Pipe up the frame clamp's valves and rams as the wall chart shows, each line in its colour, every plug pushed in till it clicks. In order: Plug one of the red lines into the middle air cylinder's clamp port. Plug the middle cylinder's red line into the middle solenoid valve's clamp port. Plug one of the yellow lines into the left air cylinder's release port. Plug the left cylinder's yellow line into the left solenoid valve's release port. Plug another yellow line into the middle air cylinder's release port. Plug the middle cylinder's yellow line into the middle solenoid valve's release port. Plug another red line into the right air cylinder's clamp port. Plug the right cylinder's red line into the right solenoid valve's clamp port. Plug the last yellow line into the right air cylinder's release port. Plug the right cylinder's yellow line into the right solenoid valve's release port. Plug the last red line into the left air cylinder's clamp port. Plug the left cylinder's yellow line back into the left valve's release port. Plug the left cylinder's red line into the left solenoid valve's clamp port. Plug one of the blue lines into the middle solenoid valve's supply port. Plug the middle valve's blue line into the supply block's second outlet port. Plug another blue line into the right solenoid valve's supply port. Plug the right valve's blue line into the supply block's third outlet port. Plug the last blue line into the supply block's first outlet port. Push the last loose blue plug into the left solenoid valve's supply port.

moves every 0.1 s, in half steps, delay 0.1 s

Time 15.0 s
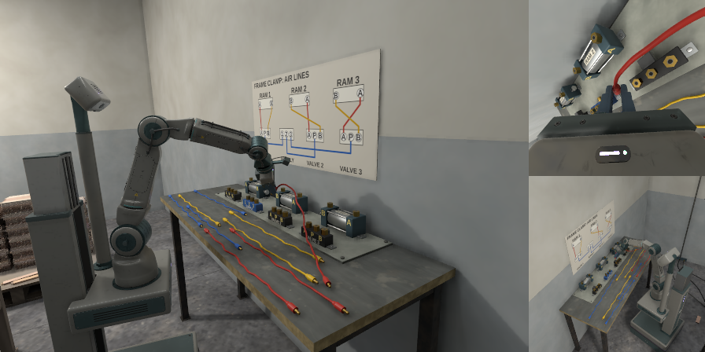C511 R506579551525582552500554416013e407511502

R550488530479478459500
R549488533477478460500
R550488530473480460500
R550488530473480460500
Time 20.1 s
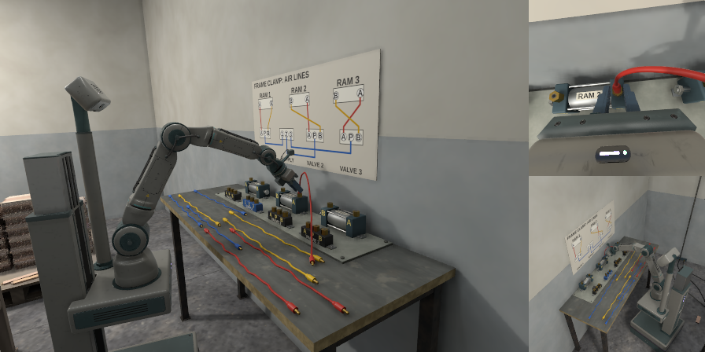C511 R531584567559573535550500414023e419517513

R424452453497498499500
R419452442489496502500
R430462433474492507500
R449476423462490512500
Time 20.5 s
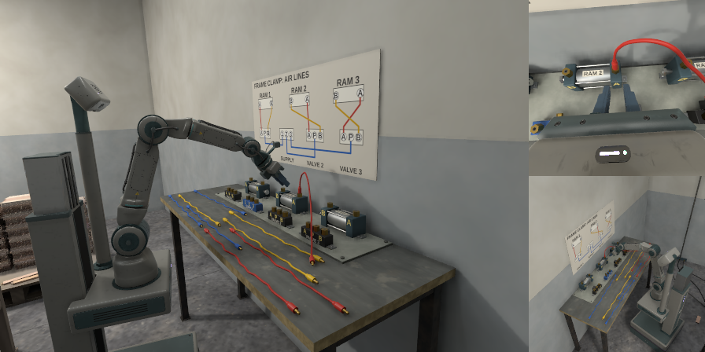C511 R515574557558575532552495415023e403510507

R470490415457486515500
R487496411456484516500
R502504409454484517500
R508508410455484519500
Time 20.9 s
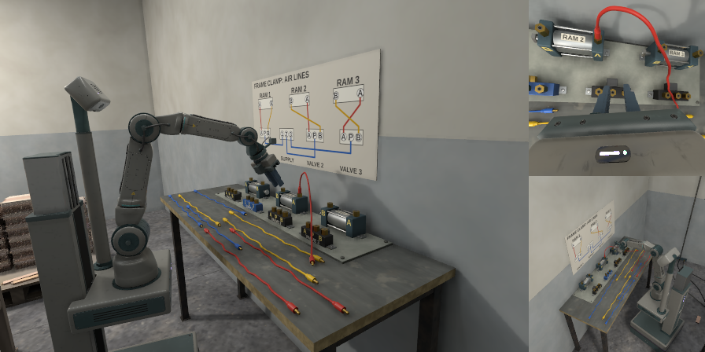C511 R510572539548587512562476426023e398508504

R512510410457482522500
R515510411458482524500
R515510411461482524500
R514510413462482526500
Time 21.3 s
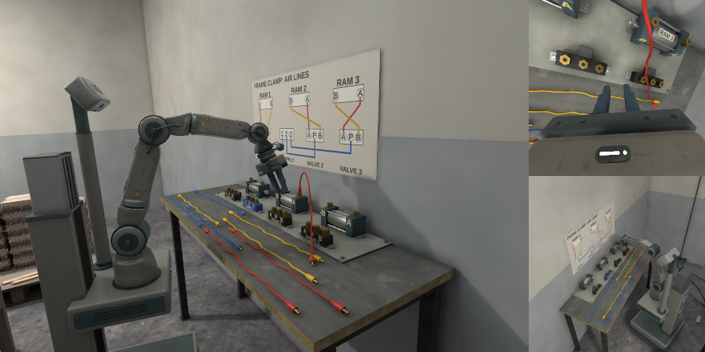C511 R512574520533594489576467444023e406511505

R514510413463482528500
R515514415464482529500
R514516416467482530500
R512520417468482532500
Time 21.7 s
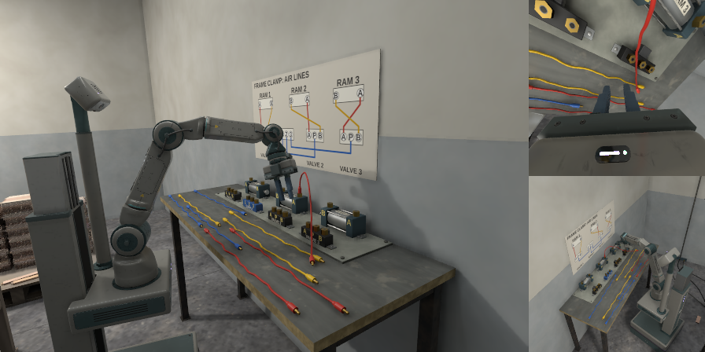C511 R515576501517593468589472465023e417515505

R513526419469482534500
R512534424472484534500
R510540430475486532500
R510542440479488527500
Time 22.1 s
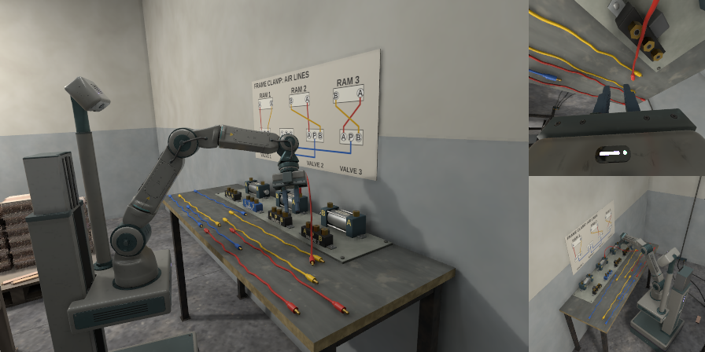C511 R518583484499586449598490481023e429522505

R509544454487492517500
R507536470494496509500
R502518485
hold
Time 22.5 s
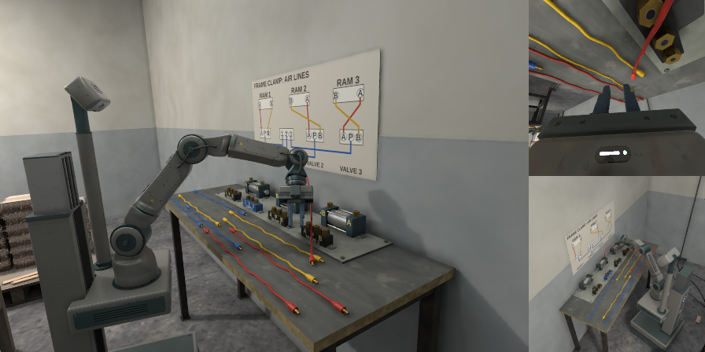C511 R520591475492581442599500487023e437528504

hold
hold
R509512485503500501496
R518524468504498500500
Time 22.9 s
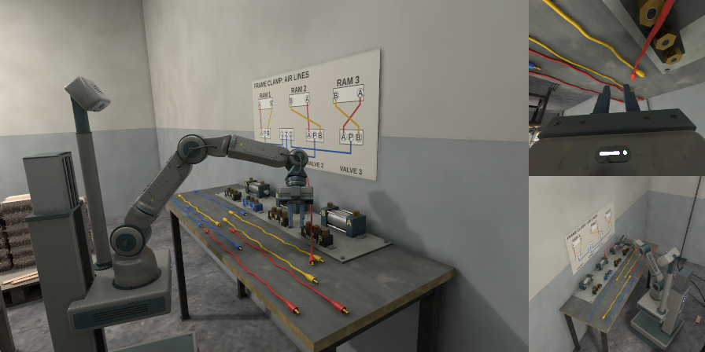C511 R520591475493581442599500487023e437528504

R527534452507496500500
R529534449509494499500
R530536446511494498500
R525536449511496498500
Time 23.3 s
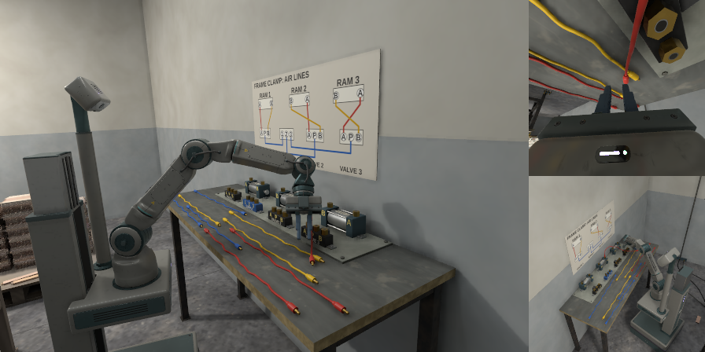C511 R525599465494584447599501490019e442531499

R519536459
R512534471502498499500
R506526482
R500518488
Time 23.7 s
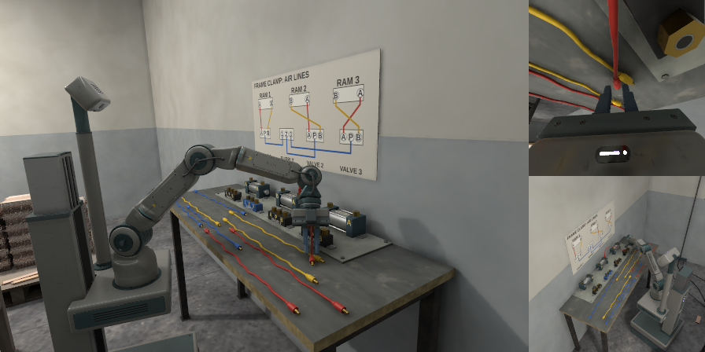C511 R529606457495587450600500492019e446536494

R500510496
hold
R501508497
hold
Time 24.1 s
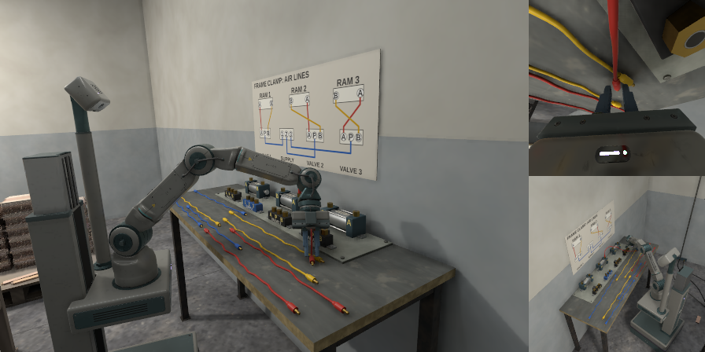C511 R529607456496586450600500492019e446536494

R499508498
R490508499501500502500
R481508500
R473508503
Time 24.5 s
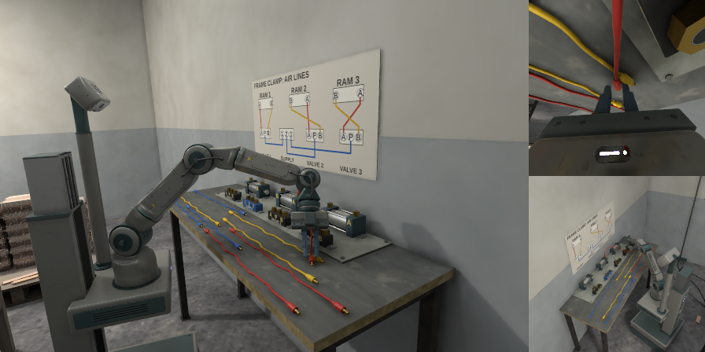C511 R528607455496587450600499492020e445535493

R475508506
R487506501
R498512501
R503514501
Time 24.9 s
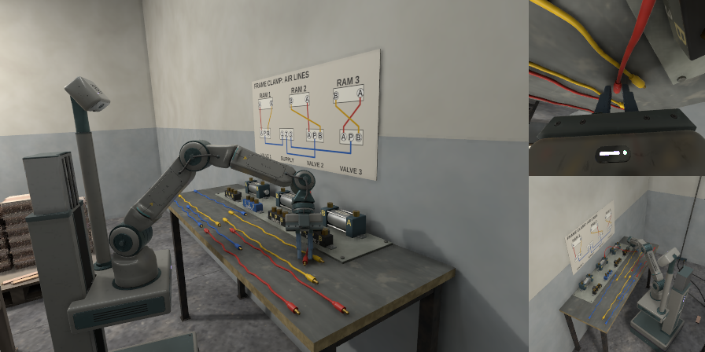C511 R524609456496587450600500492019e442532494

R500510500
R500504500
hold
hold
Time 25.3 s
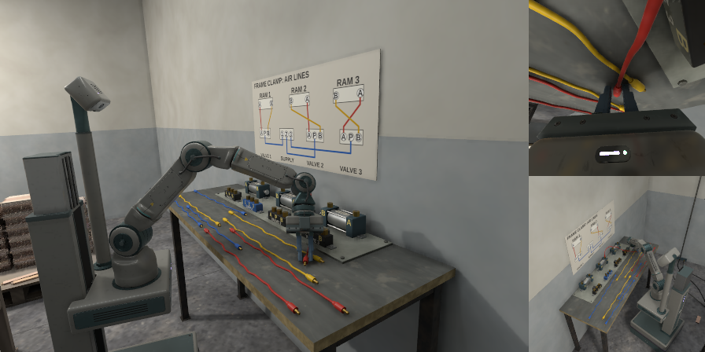C511 R524610456496587450600500492019e443533494

R500502500500500500480
hold
hold
hold
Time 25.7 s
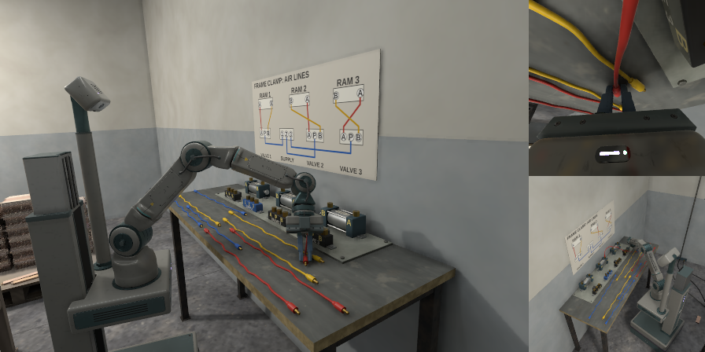C511 R524610456496587450600500492014e443533494

hold
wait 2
R496474509502500499500
R492446521504502495500
R489426535511508484500
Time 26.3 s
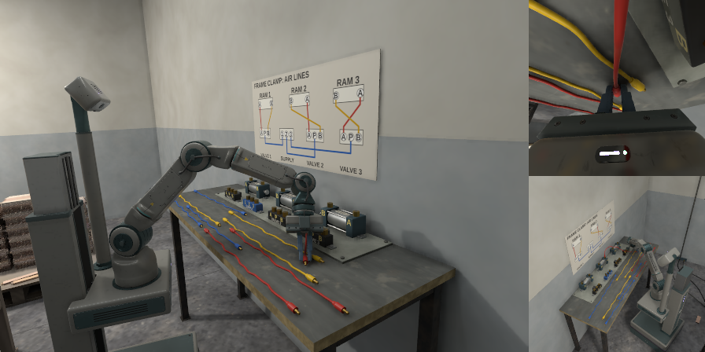C511 R524609456496587450600500492013e442532494

R489426547518512472500
R487432555524516466500
R484444564527518464500
R484456572530518465500
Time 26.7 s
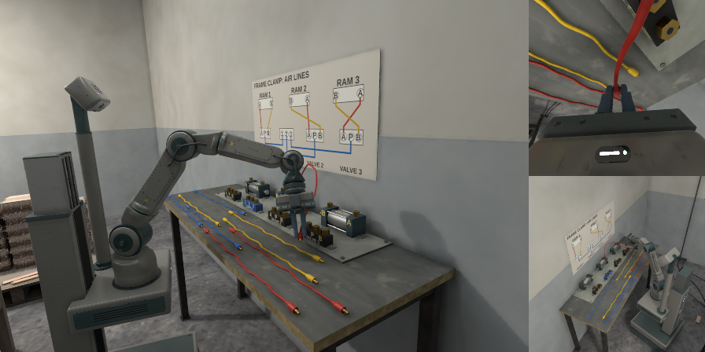C511 R522593466509592461597483483013e430522495

R481462578531518466500
R480472581533520470500
R478480582534520472500
R478484585537518472500
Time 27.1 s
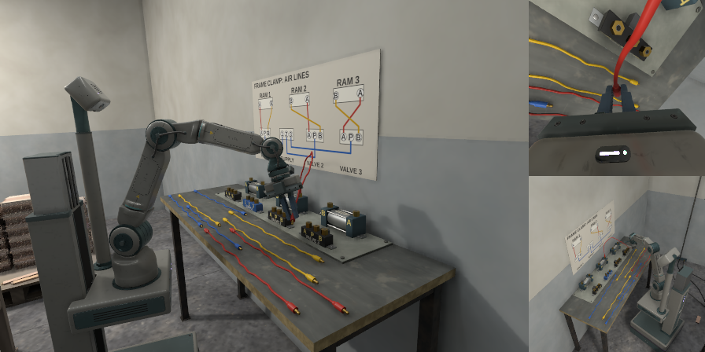C511 R517585482528594479587466463013e414514497

R476486586537518472500
R478488585539518476500
R477488588540516477500
R476486586541514479500
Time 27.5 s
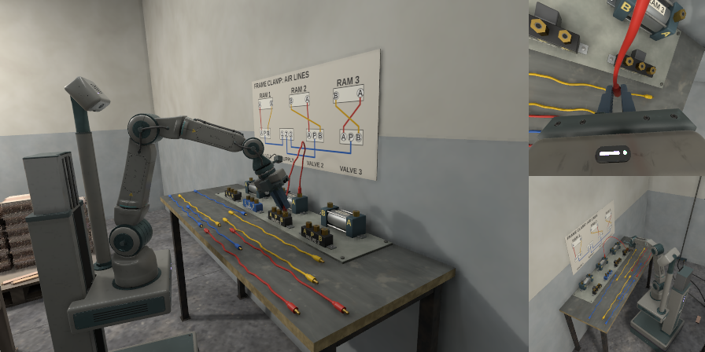C511 R513582501545589500572463442013e400509498

R476486586542514481500
R477486588543514482500
R477486588543512482500
R477488588544512484500
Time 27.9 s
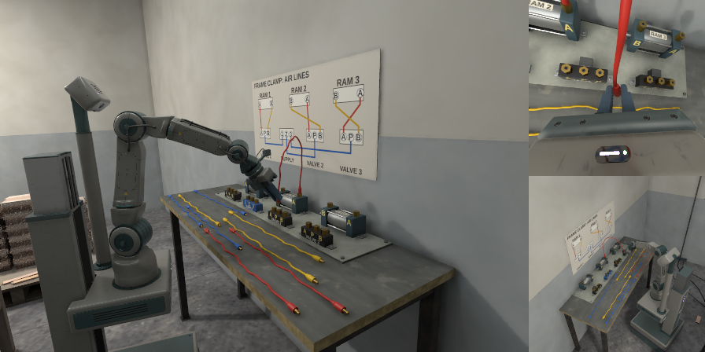C511 R507579520559578520560475424013e389507499

R479492587545510486500
R484500591539506490500
R491512591529504494500
R503526569517502497500
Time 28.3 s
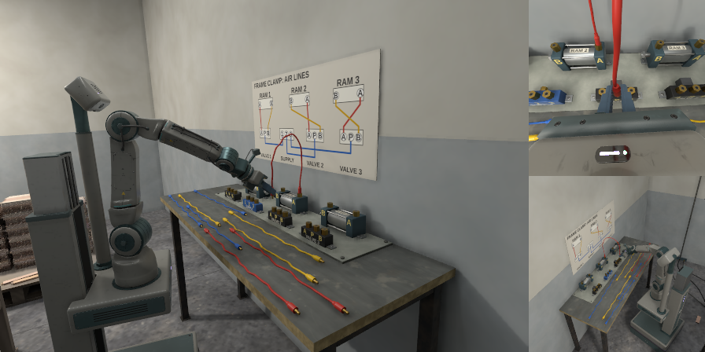C511 R503578539568563538552494415013e383506500

R514532541
R513522518
hold
hold
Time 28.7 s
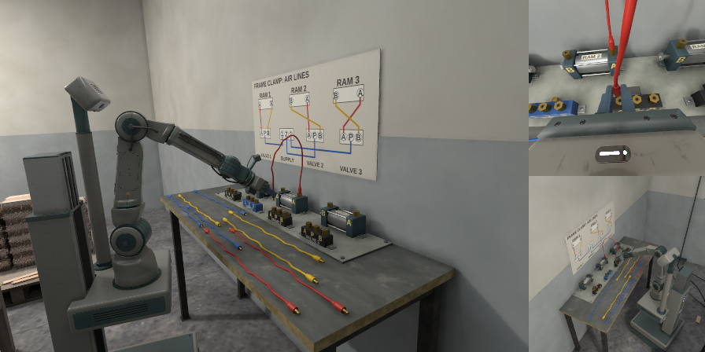C511 R504583549569559541551500414013e389507501

hold
hold
hold
R500514496
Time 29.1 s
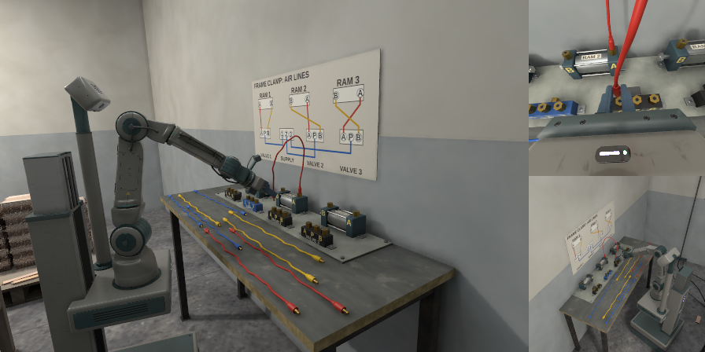C511 R504583549569559541551500414013e389507501

R497528492
R499530494
R499524498
R501518502
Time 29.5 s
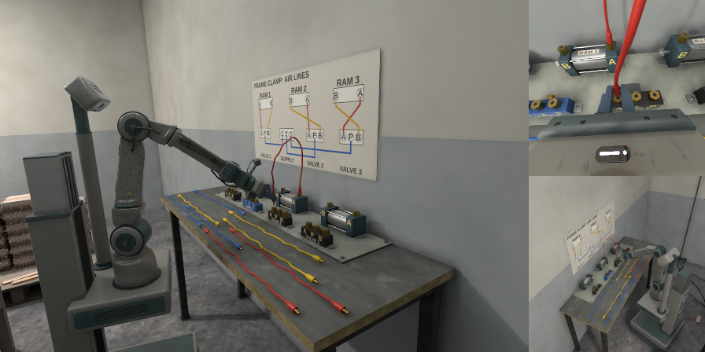C511 R504588548569559541551500414013e391507501

R502512503
R501510502
R500510500
hold
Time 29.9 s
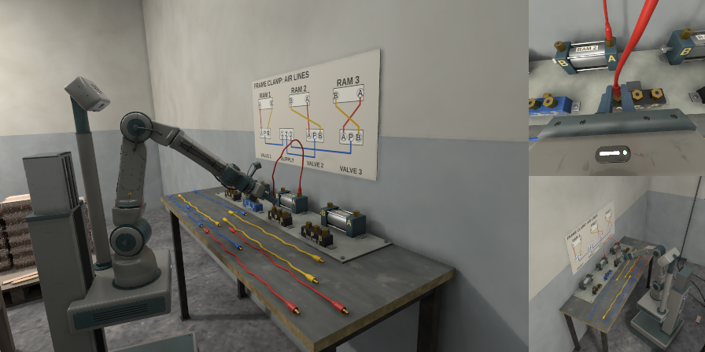C511 R504591548569559541551500414013e393507502

hold
R503512501
R503518501
R503522501
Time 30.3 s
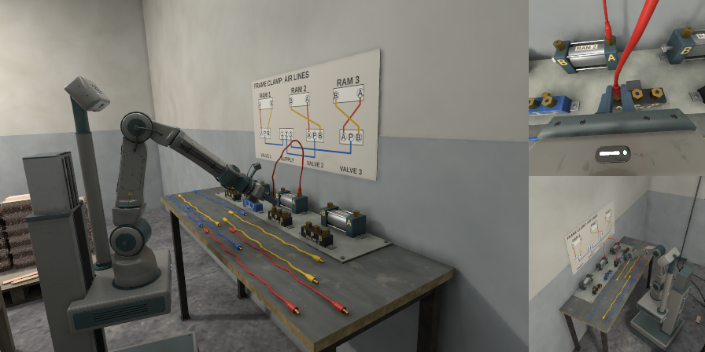C511 R504592548569559541551500414013e394507502

R503524501
R503524501
hold
R501510502
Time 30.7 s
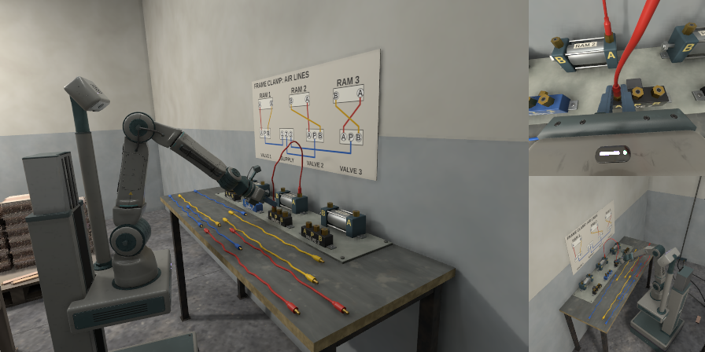C511 R504593548570558542551500414013e395508502

R503504501
R501498502
R501494502
R501492502
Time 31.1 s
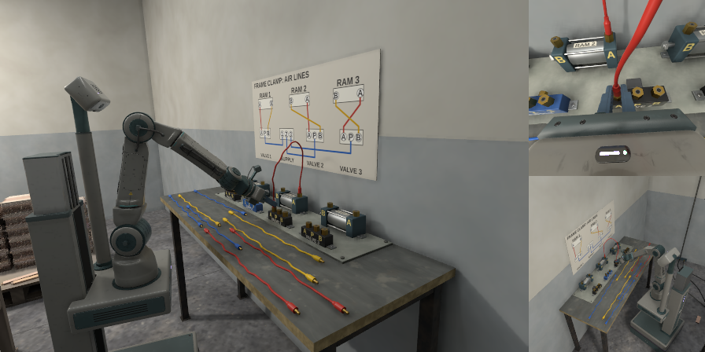C511 R504593548569559541551500414013e395508502

hold
hold
R500500500500500500500
hold
hold
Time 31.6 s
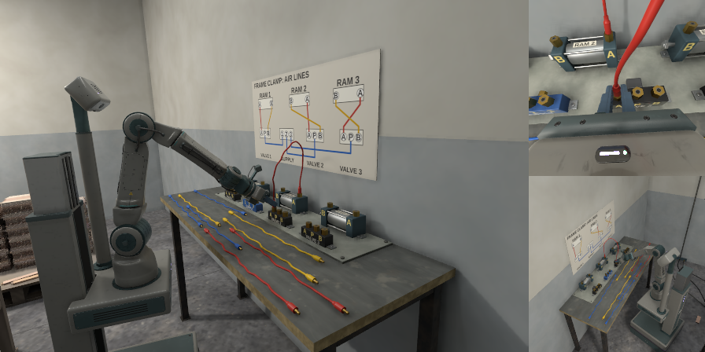C511 R504593548569560541551500414013e395508502

hold
R500500500500500500510
hold
hold
hold
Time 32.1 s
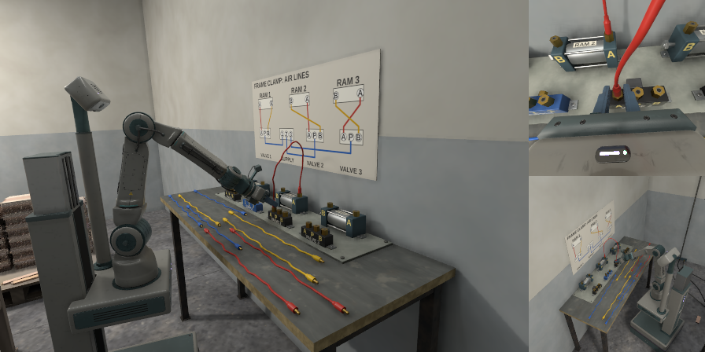C511 R504593548569560541551500414023e395508502

hold
R500500500502500499500
hold
Re501500490
hold
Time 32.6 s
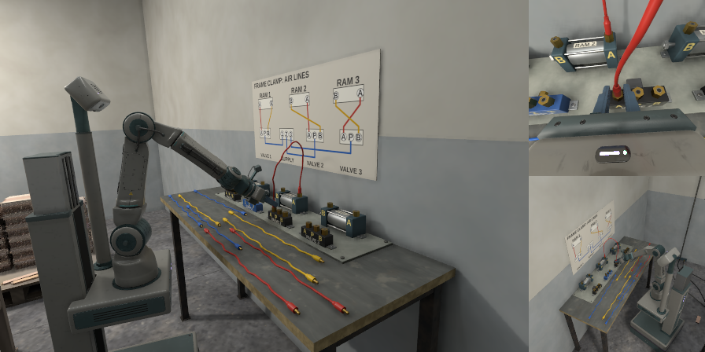C511 R504593548569559541551500414023e395508502

Re503500486
hold
Re504500488
hold
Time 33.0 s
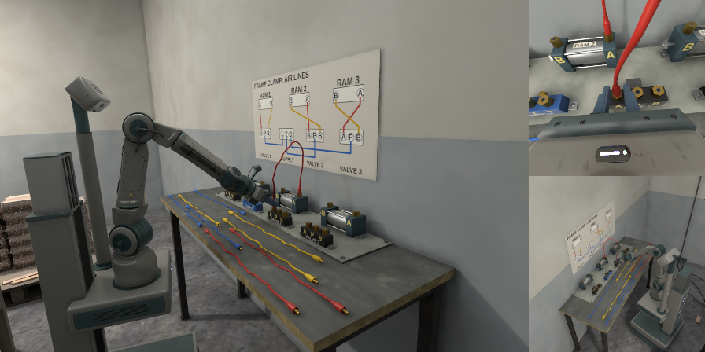C511 R504593548569559541551500414023e395508499

Re504502488
Re505502485
R497496495
R477484486e467494500
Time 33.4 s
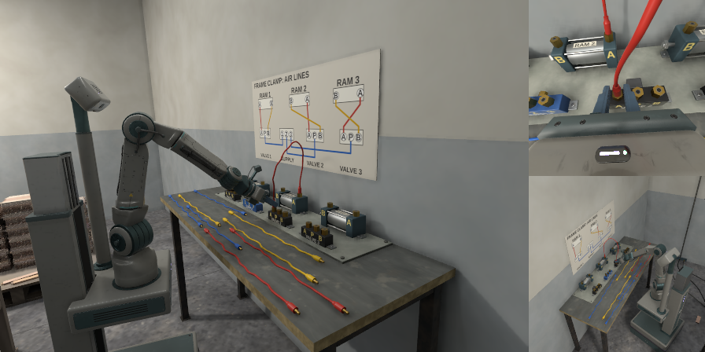C511 R504593548569559541551500414023e396508497

R457476477499500498500
R447480467486498497500
R441486466469492496500
R444492464458490493500e410506578
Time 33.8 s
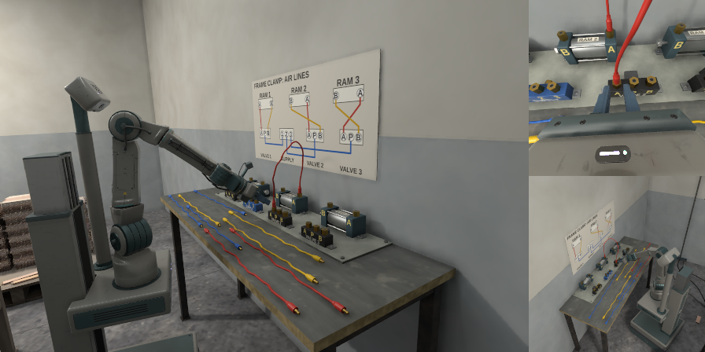C511 R495589542570561538552493415023e384506502

R452496469454488494500e421514580
R458500474450488496500
R457500480450486499500
R454502486451486500500
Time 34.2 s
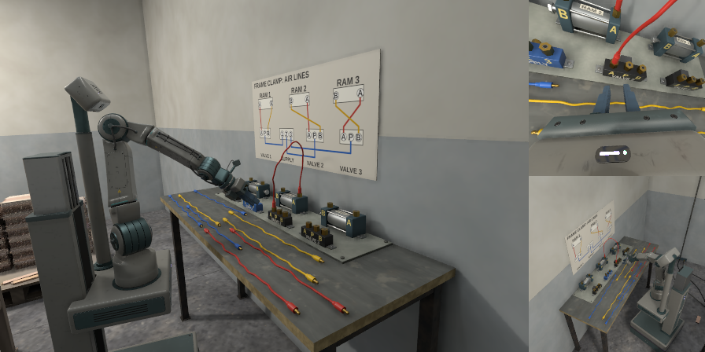C511 R485588536570568522559463428023e366509519

R454506494450486503500
R453506501451484505500
R455506507452484506500
R456506509453484508500
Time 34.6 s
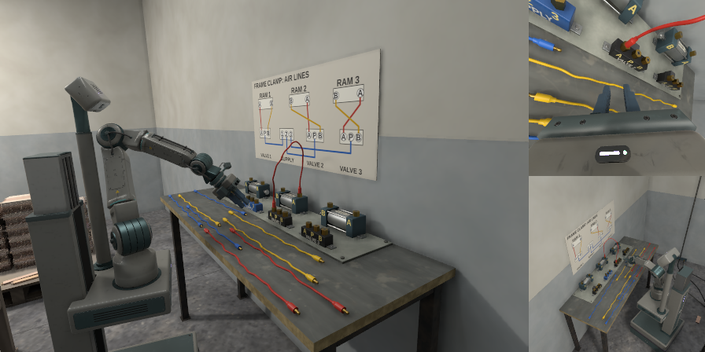C511 R474589535567574504567442453023e353518538

R456508513451484509500
R458508517454482513500
R460508518455482514500
R461510517456482516500e471550544
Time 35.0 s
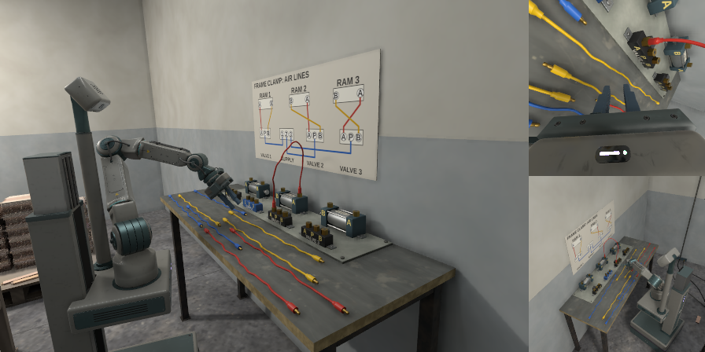C511 R465591538562577485575436484023e343530552

R461508520457482518500
R462508522456482520500
R462508522457482522500
R462510522458482524500
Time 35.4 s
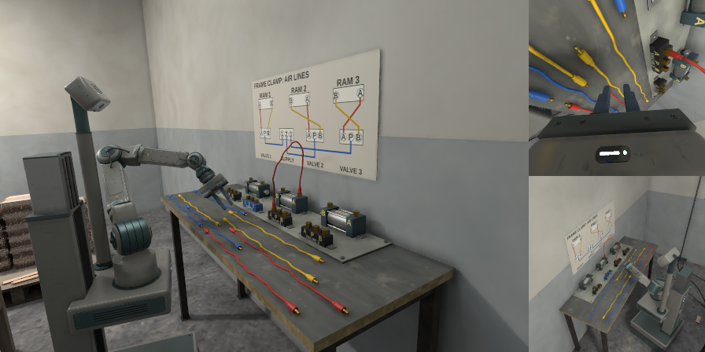C511 R457592543555577467583447516023e337540560

R461510520459484525500e488524515
R459510521460484527500e491524515
R460510523463484528500e495516510
R462510522466484528500e499508506
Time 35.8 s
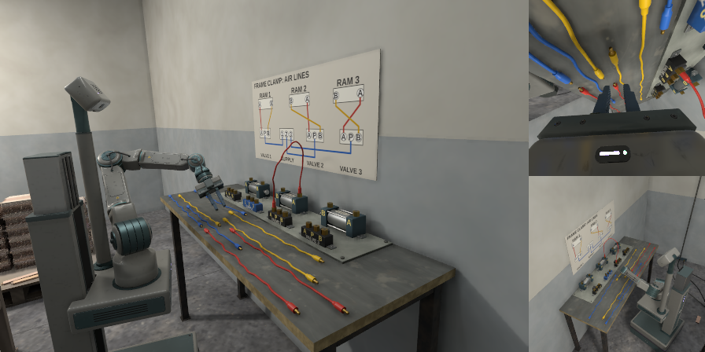C511 R448595547546574451588472539023e334545563

R463512521469486529500e500506504
R463514521476490522500
R466516521485494514500
R476512515493498507500
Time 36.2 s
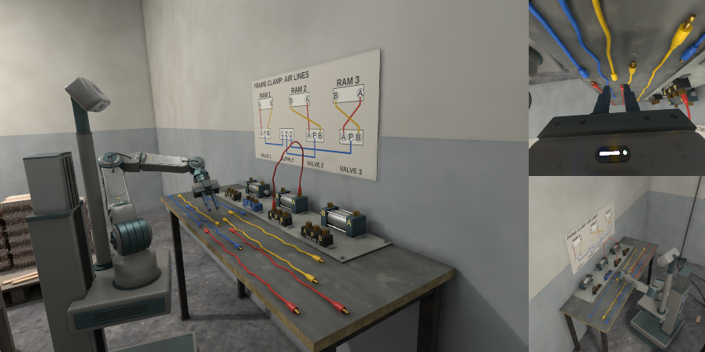C511 R440597552538570440586497551023e334547564

R492506505498500504500
R500502500
hold
R502500499
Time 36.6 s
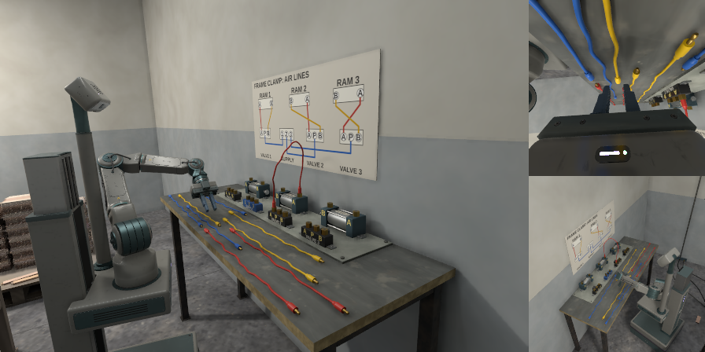C511 R438599553537570438586500551023e333548564

R508506486
R519516469500498500500
R527522457500496500500
R530526453500496500500e517496508
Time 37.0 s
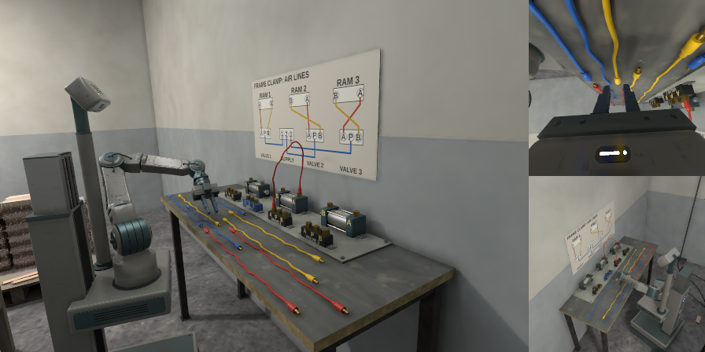C511 R440601549537570439585500552023e334547564

R527528460
R519530469
R512526481
R507522489
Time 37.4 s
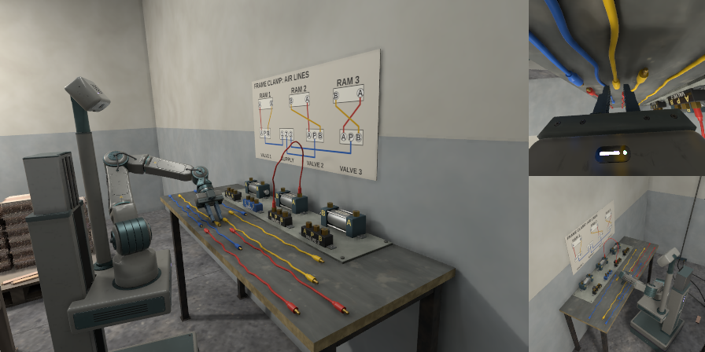C511 R445607541538570439585501553023e338547566

R504514495
R501510497
R500506500
hold
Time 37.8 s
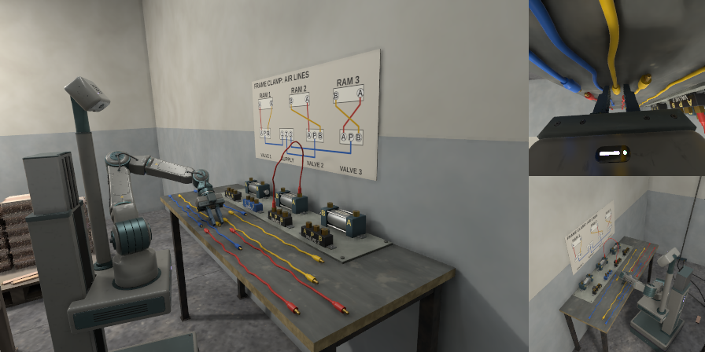C511 R446609540538569439585500553023e339547567

hold
R500506500501500502476
hold
hold
R499506498
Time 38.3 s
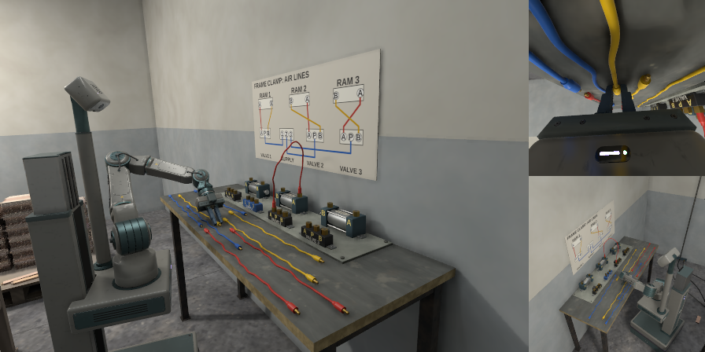C511 R446609540538569439585500553014e339547567

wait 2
R504478507502500499500
R510448520508502497500e500484488
R517428534518504491500e502476480
R520428544531508485500e502472477
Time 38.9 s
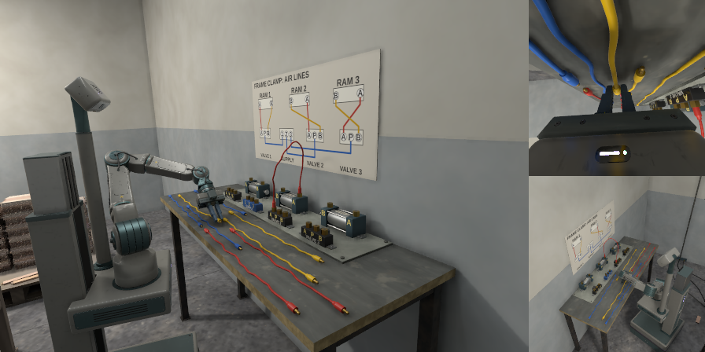C511 R447604542539571441585498553013e339545566

R524436553539512483500e506474480
R529446557542516481500
R533456564543516482500
R534462569545516486500
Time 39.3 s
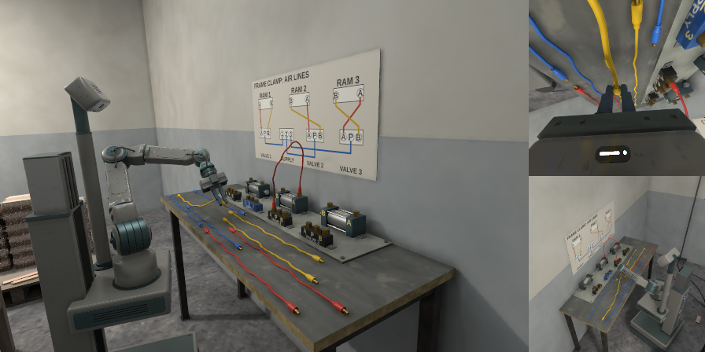C511 R452590553543579457587475541013e341540562

R534472573546516487500
R536478577545516489500e530488503
R537484578545518493500e532490506
R537488578546518495500e534490505
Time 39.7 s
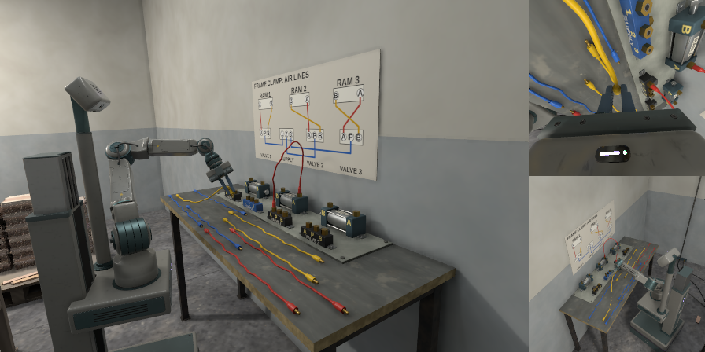C511 R460584569547586479588456518013e347536561

R537488578547518496500
R537488581547518496500
R537490581548518501500
R535488579547518504500
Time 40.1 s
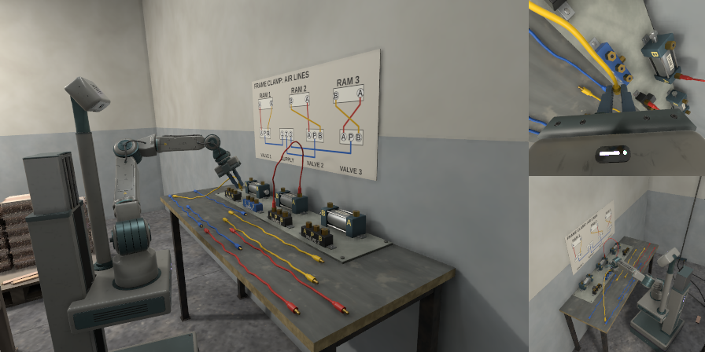C511 R468581586548587502587452490013e355534562

R537488578546518506500e541494505
R535488579546516506500e542496507
R535488579547516508500
R534486578547516511500
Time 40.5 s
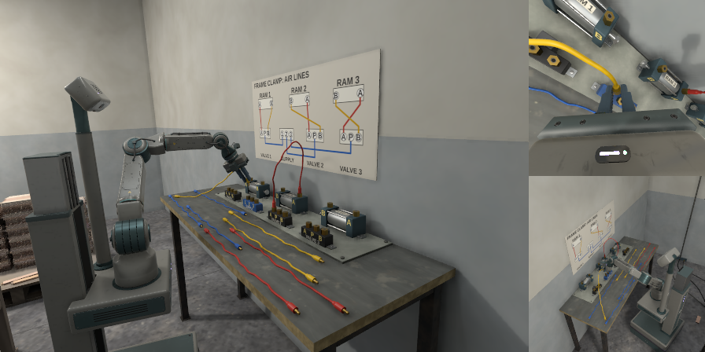C511 R475578604547585525586464463013e364533563

R535488579546516514500
R537488581543514516500
R540490583537512514500
R543494584528508511500
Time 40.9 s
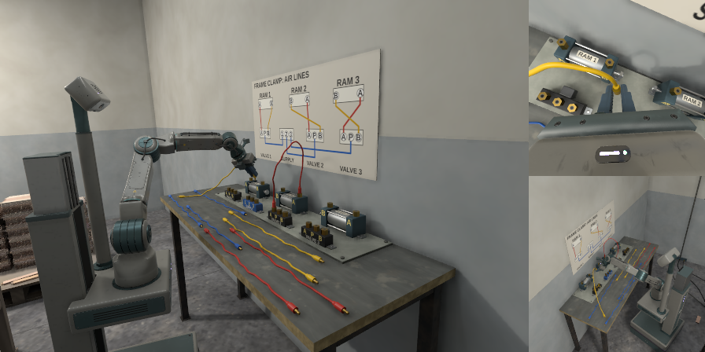C511 R483575621543577547582488445013e375533564

R538502573516504507500
R531506554
R518506529
hold
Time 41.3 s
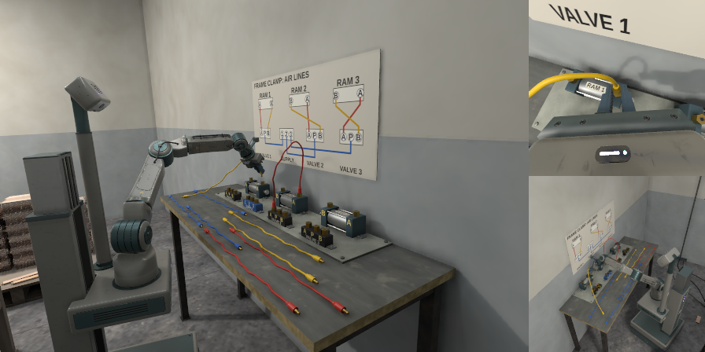C511 R491574636541573555580500440013e387539569

hold
hold
hold
hold
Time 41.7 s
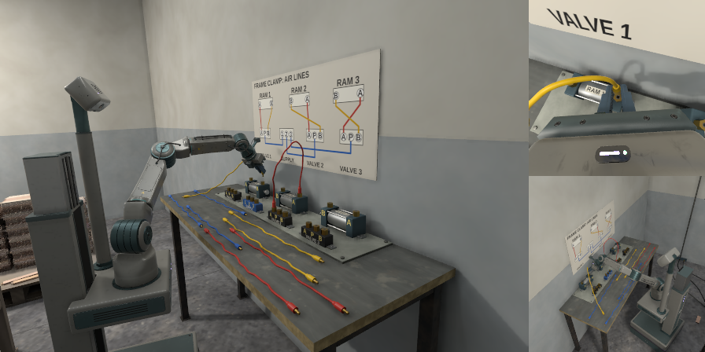C511 R492575637541573555580500440013e388539570

hold
hold
hold
R499502498
